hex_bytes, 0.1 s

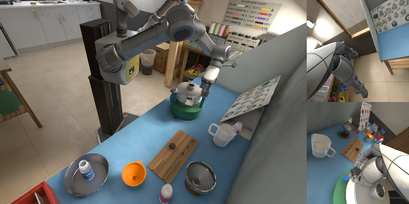R 338 477 670, -1 100 0, -59 0 -81, 23, tips 15 30 134, 26 68 135, 6 69 135, -11 47 60. L 310 267 1359, 0 100 0, -95 0 30, 104, tips 9 10 133, 25 -112 135, 7 -113 135, -11 -113 131. Base. Camera 1464, 4 65 76, 100 -7 0

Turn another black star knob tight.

8008008008138007F8EC9800800800800800800800800800800800800800800800800800800000800800800800800800800800800800800800800800800
